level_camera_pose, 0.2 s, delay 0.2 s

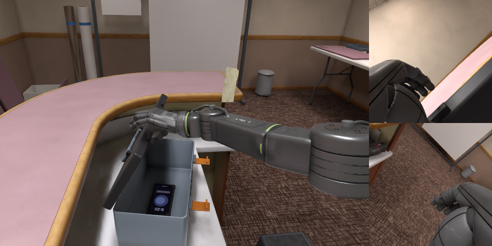R 650 226 821, 0 100 0, -13 0 99, 81, tips 13 -10 103, 18 89 104, 3 90 105, -11 90 102, -24 88 86. L -96 346 627, -62 75 22, 71 66 -26, 50, tips 13 -9 104, 18 -72 105, 3 -72 105, -10 -72 102, -23 -73 92. Camera 703, 1 45 89, 100 -3 0
R663556455500600500487500599081t500500500i500500500m500500500r500500500l500500500 L476587407438575522571566474050t500500500i500500500m500500500r500500500l500500500

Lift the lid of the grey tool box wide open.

L457580408439576522571565474048t499498500
